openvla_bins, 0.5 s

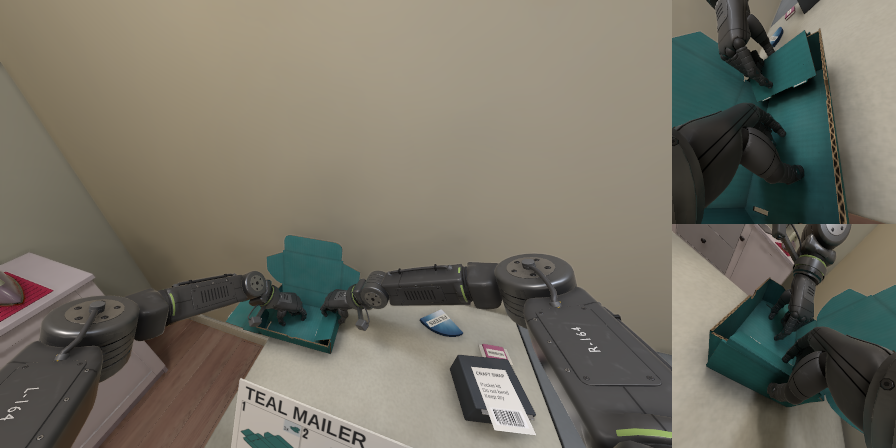R -8 279 665, -9 81 58, -92 -29 27, 20, tips 12 18 104, 12 64 105, 5 37 60, -8 34 53, -18 33 48. L -132 301 696, 0 83 56, -96 16 -24, 30, tips 13 -10 104, 13 -69 105, 5 -36 62, -8 -34 56, -18 -33 50. Base. Camera 1450, 0 -83 -55

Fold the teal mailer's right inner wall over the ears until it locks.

127 130 130 114 145 102 24 127 126 128 129 126 128 128 128 128 128 128 128 128 128 128 128 128 128 128 128 128 104 128 129 128 128 128 128 128 128 128 128 128 128 128 128 128 128 128 128
